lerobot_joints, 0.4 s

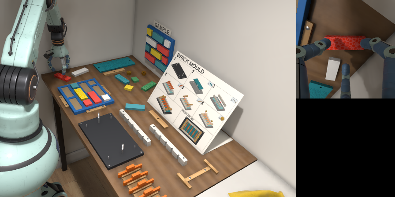R joints -59 50 83 -9 45 -24, 283 500 58, 0 -1 -100, 2 100 -1, 62, tips 0 -39 146, 34 20 146, -34 20 146. Torso joints 292. Base. Camera -111 -809 844, 50 64 -58, 83 -56 9
{"j1.pos": -58.8, "j2.pos": 49.6, "j3.pos": 83.4, "j4.pos": -9.0, "j5.pos": 44.5, "j6.pos": -23.6, "grip.pos": 44, "thumb_x.pos": 0.0, "thumb_y.pos": -38.6, "thumb_z.pos": 146.5, "index_x.pos": 33.6, "index_y.pos": 19.6, "index_z.pos": 146.2, "middle_x.pos": -34.0, "middle_y.pos": 19.9, "middle_z.pos": 146.3, "t1.pos": 292.0, "forward.pos": 0.0, "left.pos": 0.0, "turn_left.pos": 0.0}

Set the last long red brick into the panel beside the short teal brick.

{"j1.pos": -58.7, "j2.pos": 51.0, "j3.pos": 85.2, "j4.pos": -9.1, "j5.pos": 40.9, "j6.pos": -23.4, "grip.pos": 44, "thumb_x.pos": 0.0, "thumb_y.pos": -38.7, "thumb_z.pos": 146.4, "index_x.pos": 33.7, "index_y.pos": 19.7, "index_z.pos": 146.2, "middle_x.pos": -34.0, "middle_y.pos": 20.5, "middle_z.pos": 146.7, "t1.pos": 292.0, "forward.pos": -0.1, "left.pos": -0.1, "turn_left.pos": 0.0}
